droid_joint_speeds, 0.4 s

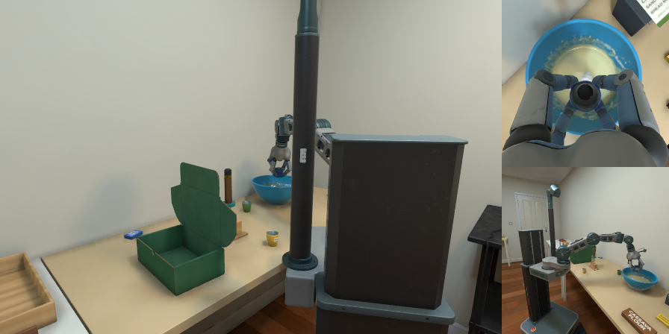R joints 1 -35 57 41 15 60 141, 753 301 173, 38 10 -92, -45 -85 -28, 41, tips 0 -30 156, 30 0 157, 0 30 157, -30 0 157. Torso joints 577. Base. Camera -768 150 504, 96 19 -20, 19 -98 0

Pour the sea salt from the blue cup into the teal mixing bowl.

[-0.01, 0.02, 0.01, -0.01, 0.00, 0.00, 0.00, 0.84, 0.000, 0.000, 0.000, 0.000, 0.000, 0.000, 0.000, 0.003, 0.000, 0.000, 0.000, 0.000, 0.000, 0.000, 0.000, 0.000]
